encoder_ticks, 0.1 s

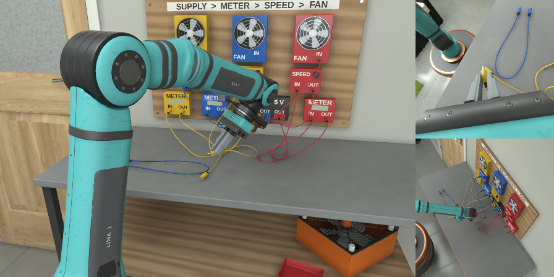R joints 4 8 102 19 106 28, 596 37 90, -55 35 -76, 54 84 0, 11. Camera -182 -471 499, 76 53 -37, 57 -82 -2
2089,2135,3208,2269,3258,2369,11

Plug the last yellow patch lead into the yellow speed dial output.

2109,2130,3183,2367,3220,2537,0
